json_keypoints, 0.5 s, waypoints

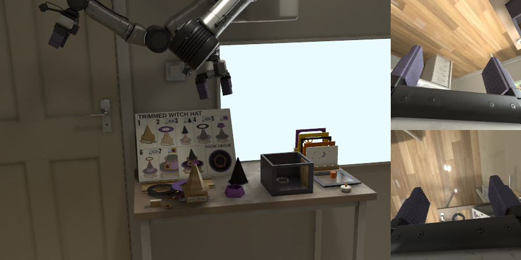R 727 -170 584, 50 0 -87, 0 -100 0, 94. L 186 140 412, -14 19 -97, -82 -57 0, 94. Base. Camera 423 1548 628, -11 -97 -23, -99 12 -3
{"right": {"points": [666.4, -170.3, 688.2, 726.7, -113.3, 584.5, 726.3, -227.3, 584.2]}, "left": {"points": [202.0, 116.6, 528.9, 139.1, 107.1, 412.3, 232.4, 172.6, 412.3]}, "base": [0.0, 0.0, 0.000]}

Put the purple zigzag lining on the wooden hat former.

{"right": {"points": [665.2, -170.1, 687.2, 725.4, -113.1, 583.4, 725.0, -227.1, 583.2]}, "left": {"points": [200.9, 116.9, 528.7, 137.9, 107.5, 412.2, 231.2, 173.0, 412.2]}, "base": [25.6, -0.1, 0.001]}
